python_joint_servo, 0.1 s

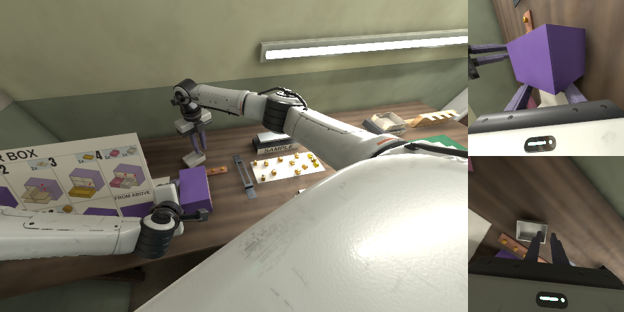R joints 74 18 -75 51 -108 87 -159, 606 -178 50, 0 0 -100, 17 -98 0, 24. L joints 93 7 -129 117 -157 69 29, 454 -26 54, 68 -25 -70, -65 24 -72, 70. Torso joints 386. Base. Camera 134 -43 551, 54 -36 -76, -55 -84 0
right.servo_j([1.284, 0.307, -1.318, 0.881, -1.887, 1.522, -2.769])
right.gripper.move(0.024)
left.servo_j([1.619, 0.128, -2.252, 2.037, -2.745, 1.200, 0.510])
left.gripper.move(0.070)
torso.move(0.386)
base.move(0.000, 0.000, 0.000)

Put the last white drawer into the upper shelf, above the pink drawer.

right.servo_j([1.261, 0.286, -1.329, 0.836, -1.896, 1.485, -2.788])
